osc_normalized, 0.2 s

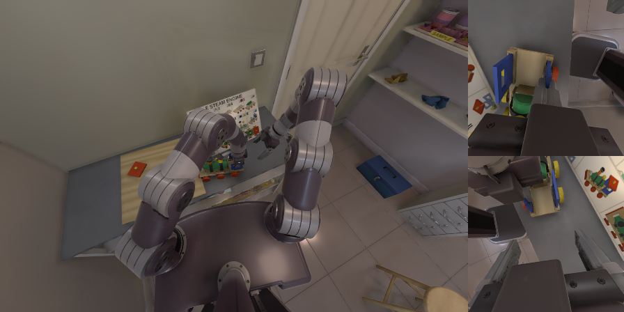R 426 -224 169, 2 49 -87, 100 -3 1, 94. L 394 -107 104, 1 1 -100, -100 1 -1, 4. Base. Camera 8 -15 838, 51 -10 -85, -19 -98 0

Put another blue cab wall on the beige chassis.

[0.000, 0.000, 0.000, 0.000, 0.000, 0.000, -1.00, -0.001, -0.007, 0.018, 0.000, 0.000, 0.000, 1.00, 0.000, 0.000, 0.000]
